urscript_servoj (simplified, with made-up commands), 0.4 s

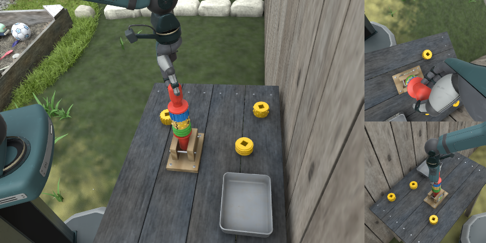R joints -7 19 96 64 -86, 530 26 1044, 4 -60 -80, -4 80 -60, 38, tips 13 20 124, 20 73 125, 3 74 124. Torso joints 606. Camera 481 -560 1533, 7 69 -72, 97 -22 -12
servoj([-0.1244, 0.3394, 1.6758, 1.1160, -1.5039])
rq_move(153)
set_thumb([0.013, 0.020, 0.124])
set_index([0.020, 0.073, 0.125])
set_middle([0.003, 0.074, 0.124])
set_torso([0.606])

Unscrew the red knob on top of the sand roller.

servoj([-0.1213, 0.2419, 1.8117, 1.0851, -2.4705])
rq_move(192)
set_thumb([0.016, 0.051, 0.114])
set_index([0.020, 0.053, 0.119])
set_middle([0.004, 0.064, 0.122])
